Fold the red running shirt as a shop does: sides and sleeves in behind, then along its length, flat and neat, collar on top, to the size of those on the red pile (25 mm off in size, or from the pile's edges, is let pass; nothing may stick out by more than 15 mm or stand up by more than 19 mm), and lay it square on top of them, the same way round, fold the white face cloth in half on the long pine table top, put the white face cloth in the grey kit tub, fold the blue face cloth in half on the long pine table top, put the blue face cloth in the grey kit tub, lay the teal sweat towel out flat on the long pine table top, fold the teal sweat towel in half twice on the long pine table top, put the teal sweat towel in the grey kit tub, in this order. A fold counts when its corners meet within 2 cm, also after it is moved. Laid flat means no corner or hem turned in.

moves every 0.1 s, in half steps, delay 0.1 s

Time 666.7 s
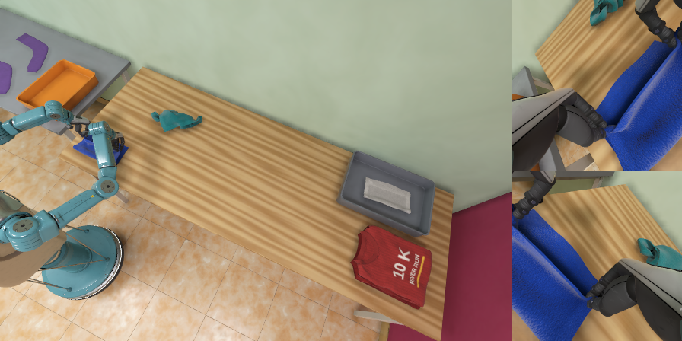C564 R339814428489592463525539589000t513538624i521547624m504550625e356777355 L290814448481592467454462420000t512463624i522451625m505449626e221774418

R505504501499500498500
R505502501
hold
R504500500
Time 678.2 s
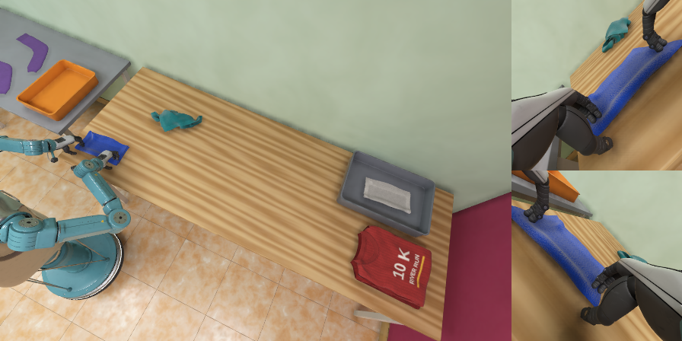C564 R334820409503599512525488596040t515519625i521574625m504575625e370794323 L283820428506599511452512413040t515481625i521425625m504426625e196788411

R501502506504500500500t500505500i500496500m500496500 L503500505503500498500t500495500i500505500m500505500
R501502506506500499500i500496500m500496500 L503500505505500497500t500495500i500505500m500505500
R501500506506500499500t500503500i500496500m500496500 L503502505505500497500i500505500m500505500
R501500506506500499500t500504500i500496500m500496500 L502502503506500499500t500495500i500505500m500505500
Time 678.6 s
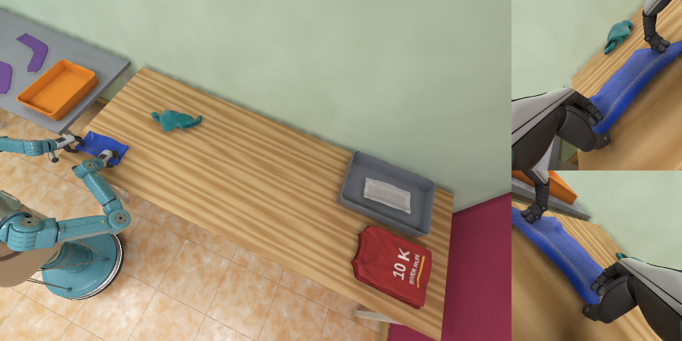C564 R334820411504599516525484595027t515526624i521568625m504569625e369795323 L284820430508599514453516413024t515473625i521433625m504433625e196789411

R503502505508500498500t500504500i500496500m500496500 L502502503508500498500t500495500i500505500m500505500
R502502503508500498500t500504500i500496500m500496500 L502500503509500495500i500505500m500505500
R500500504510500497500t500504500i500496500m500496500 L500500504509500495500t500495500i500505500m500506500
R501502506512500497500t500504500i500496500m500496500 L501502506510498494500t500495500i500506500m500506500
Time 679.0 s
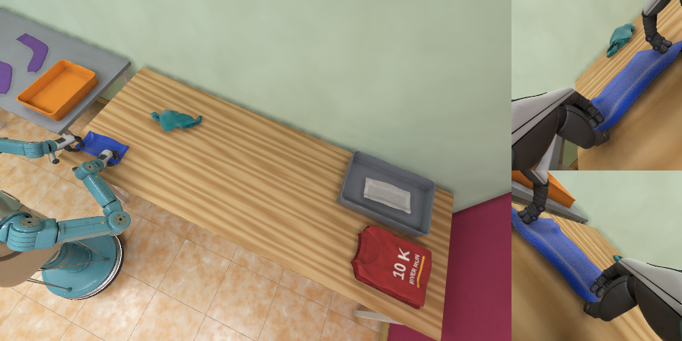C564 R335820412506598521525478594019t516530624i521563625m504564625e369795322 L285820431511597520453522415015t516468625i521438626m504439626e196790410

R500502504515500498500t499504500i500495500m500496500 L503502505512498493500t499494500i500506500m500506500
R501502502514500496500t499505500i500495500m500496500 L502504503512500493500t499493499i500506499m500507499
R501504502511500495500t499505500i500494500m500496500 L501504502510500494500t499492499i500506500m500507499
R501504502508500498500t500506499i500493499m500496500 L499502503507500496500t500492499i500506500m500507499
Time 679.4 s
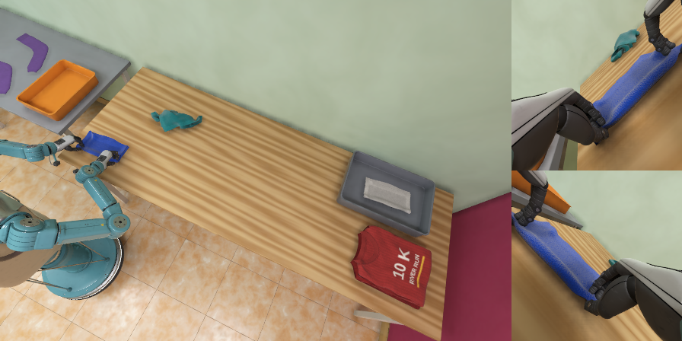C564 R335820413508595530524468592011t515533625i521559626m504559625e369797319 L285820432515595528455532417005t516464625i521445626m504445626e194791409

Rt500506499i500493499m500495500 Lt500497499i500507499m500502499
Ri500493499m500495500 Lt500494498i500504498m500504498
Rt500506500m500495500 L498504501t500482495i499511496m501507497
R500502500t500501499i499498499m500494499 Lt502472489i498517492m501510495
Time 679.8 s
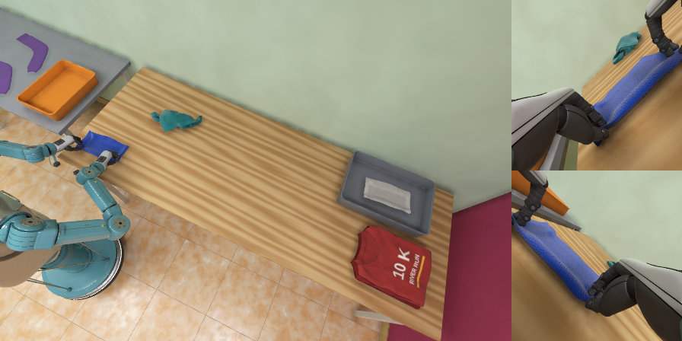C564 R335820413509594533524466591004t515536625i522555626m504555626e369798317 L285819432517594530455534417003t516465626i522447626m504446626e194792408

Rt500501499m500494499 Lt503466485i497522490m501513494
Rm500493499
Rt500507498i500496498m500498498
Rt501518494i499489496m501495496
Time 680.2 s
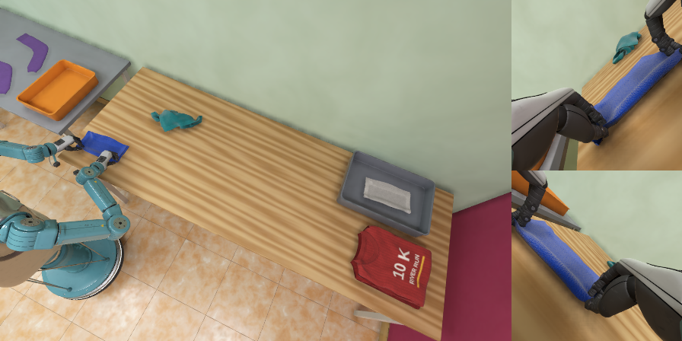C564 R335820413509594533524466591003t515534625i521554625m504551626e369798317 L285820432517594530455534417000t516463626i522447626m503449625e194792408

Rt503528489i499483493m501492495 Lt502466485
Rt503530487i499482492m501490495
hold
Rm501490495
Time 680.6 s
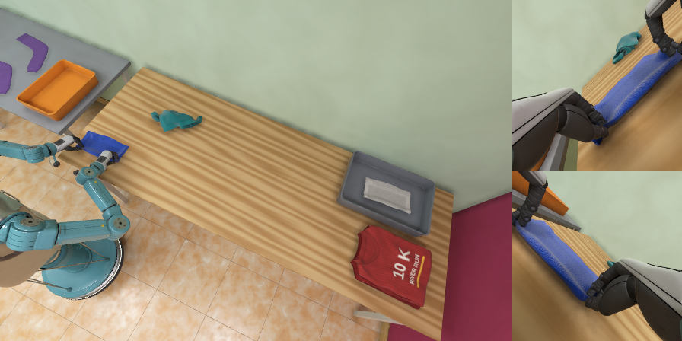C564 R335820413509594533524466591000t516538625i521552625m504551625e369798317 L285820432517594530455534417000t516462626i522447627m503449626e194792408

Ri500482492 Li496523489
Rt504529487
hold
R500502500t503530486i499482491 L500502500
R500498500 L500498500501500502500
R501492502502500499500 L501492502
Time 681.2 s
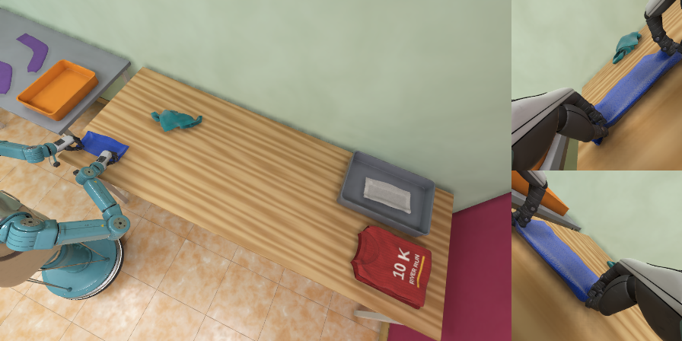C564 R335819413509594533524466591000t516537625i521551625m505551625e369798317 L285819432517594530455534417000t516462626i523447627m503449626e194792408

R501486502 L499484503502500499500
R502478503504498500500 L500476504505500497500e501488509
R502472503506498499500 L500472504505500497500
R503468505506500499500e509486506 L503470505505498497500
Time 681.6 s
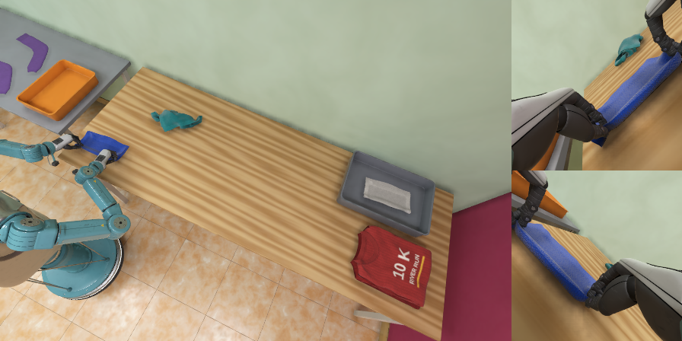C564 R335817413509593535523464591000t516537625i521551625m505550625e369797318 L285816432517593532455536418000t516462626i523447627m503449626e194791409

R503468505504500500500 L503468505505498497500
R504468507504500500500 L504466507
R503466510505500497500 L505466509503500498500
R505464511505500497500 L505466511505500497500
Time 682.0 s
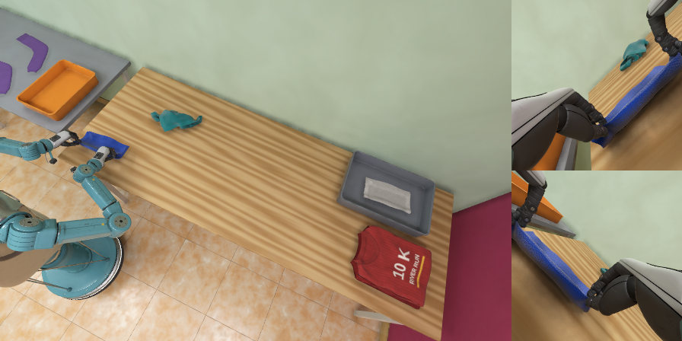C564 R336809415510592539523460589000t516538624i522551625m505544622e371795319 L286809434519592535457540419000t516462626i523447627m503449626e195788411

R506464513506500499500t503528487 L506464513506502499500
R507462515 L509462518506502499500
R509462518504502500500 L511462522
R512460523506502499500 L510460524503502498500
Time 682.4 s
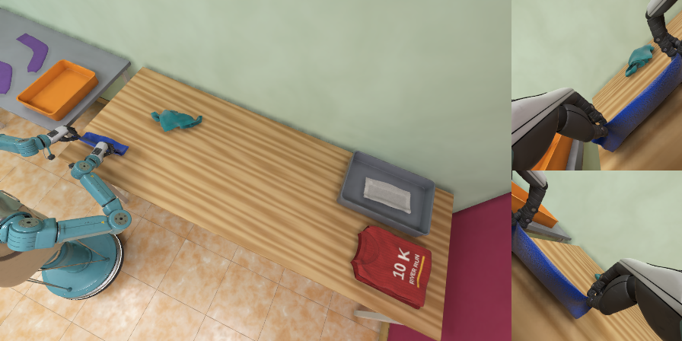C564 R337801418511590542522457587000t515540624i522552625m505543621e371793322 L288801437520590539457544421000t516462626i523447627m503449626e196786413

R512460523 L511460526505502497500e507476515
R510464520503500498500 L512466523
R508474516503502498500 L509474518503500498500
R505484511 L507482512
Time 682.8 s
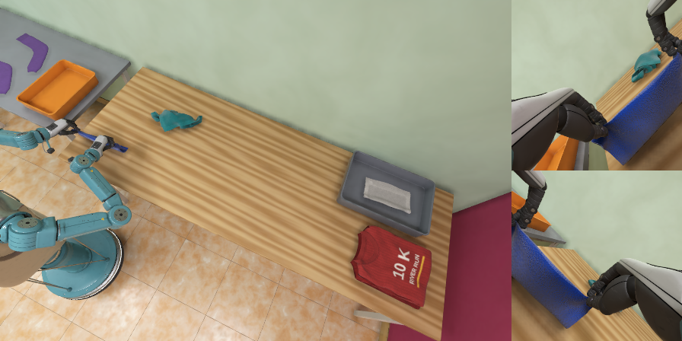C564 R339793423512589545523454586000t515540624i522552625m505543621e371790327 L290794442522589541457546422000t516462626i523447627m503449626e198782415

R504490507 L504488507
R502496503
hold
hold
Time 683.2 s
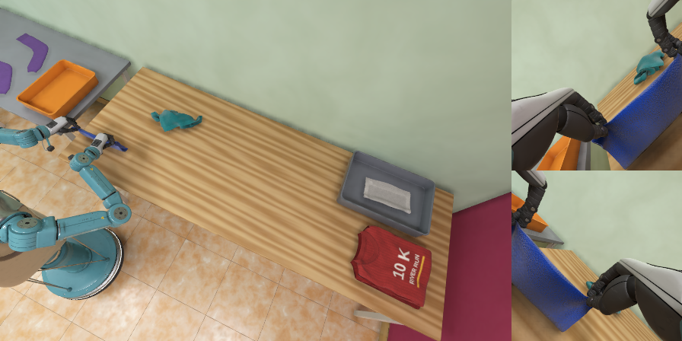C564 R340792424513588545523453585000t515540624i522552625m505543621e371789329 L291791444522588541457547423000t516462626i523447627m503449626e199780416

hold
hold
hold
hold
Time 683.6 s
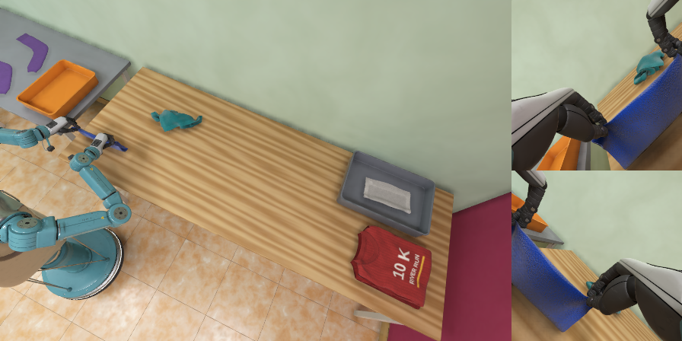C564 R340792424513588545523453585000t515540624i522552625m505543621e371789329 L291791444522588541457547423000t516462626i523447627m503449626e199780416

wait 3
R501496502 L500498504
R503492505 L501494506
R506488510503500501500 L506488510502500499500
R508484514504500500500 L509482515503502498500
R510476520e504484514 L511476522503502498500
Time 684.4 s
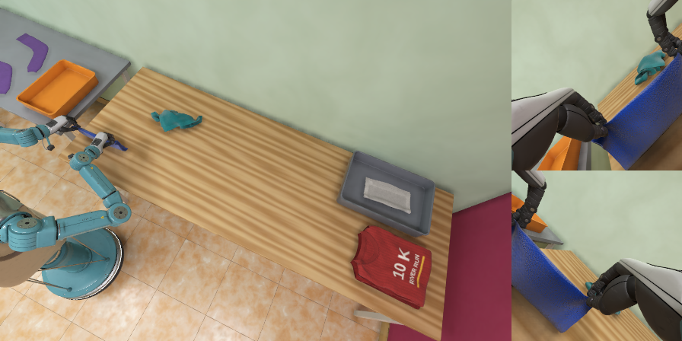C564 R340791425513588545523453585000t515540624i522552625m505543621e371788329 L291791444522588541457547423000t516462626i523447627m503449626e200780416

R512470528503500498500e503480520 L513472529503500498500
R516468535506502499500e499482522 L516468535503500498500
R520466537506502499500 L519466540505502497500
R519466540506502499500 L521466543507502496500
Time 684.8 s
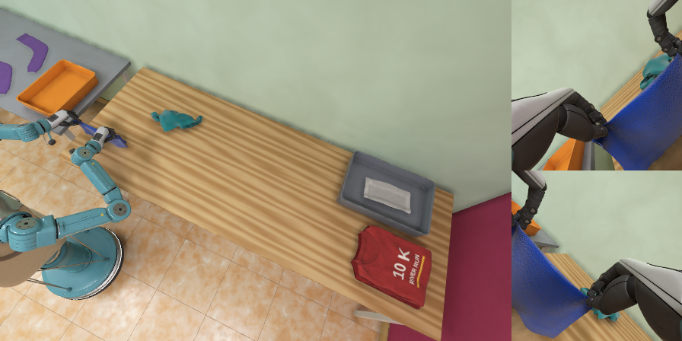C564 R343785431513587548523450583000t515540624i522552625m505543621e371785333 L294785451524587544457550424000t516462626i523447627m503449626e202777418

R519466542506500499500 L521466546505502497500
R520470544506502499500 L519468547505502497500
R520470544506502499500 L519470547507502496500e514478508
R519474547506502499500 L520474549e514478508
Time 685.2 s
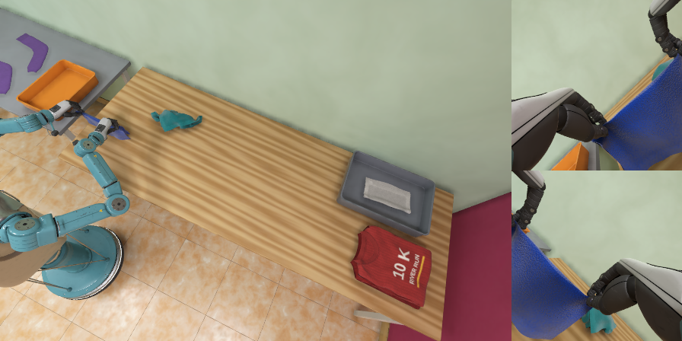C564 R347778440515584552523446581000t515540624i522552625m505543621e370781338 L299777460526585546457553427000t516462626i523446627m503449626e205773419

R520474549506500499500 L521474550505502497500e518480506
R521476550505500497500 L521476553507502496500e519484505
R519476551508502498500 L521478553
R519478554508502498500 L520480556505500497500
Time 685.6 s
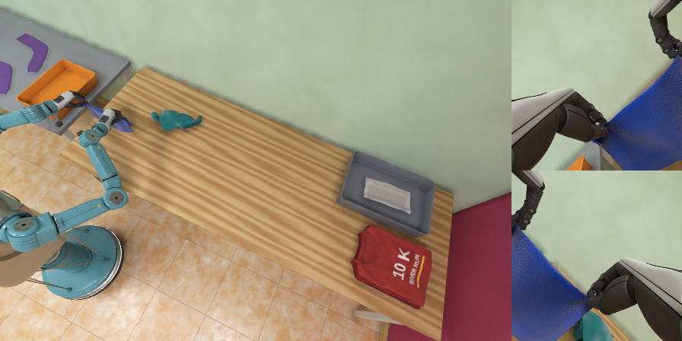C564 R352772450516582554523443579000t515540624i522552625m505543621e367777344 L303772471529582549458557430000t516462626i523446627m503449626e209769421

R520480556506502499500 L521478558506502494500
R520480556506500499500 L520480560507502496500
R519480559506500499500 L520482560505502497500
R519484554506502499500 L520484556505500497500
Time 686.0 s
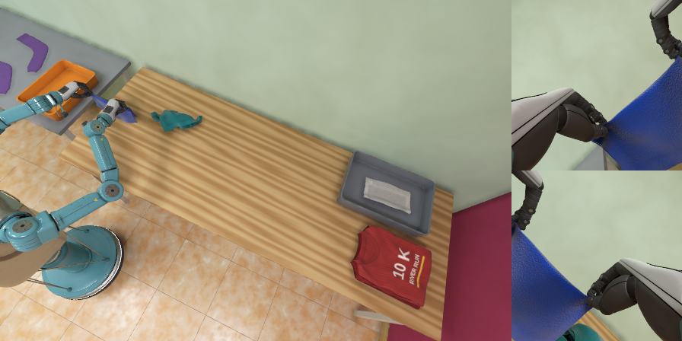C564 R356768462518580558523440576000t516540624i522552625m505543621e363773351 L308767483531579552459561432000t516461626i523446627m503449626e215765421

R516488549505502497500 L517486551505500497500
R513490541505502497500 L513490541505500497500
R510492532 L508492533
R506494522 L506496522502500499500
